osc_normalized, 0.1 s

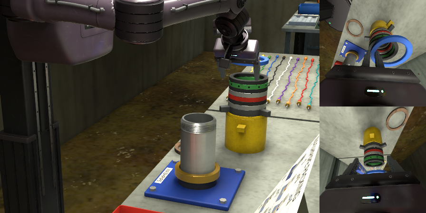R 485 180 275, -1 62 -79, -100 -1 0, 85. L 429 337 288, 13 -22 -97, 86 52 0, 13. Camera 746 -1100 583, -35 89 -30, 93 36 0

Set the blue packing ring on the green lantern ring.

[0.000, 0.000, 0.000, 0.000, 0.000, 0.000, -0.54, 0.010, -0.053, -0.039, 0.000, 0.000, 0.000, 1.00]
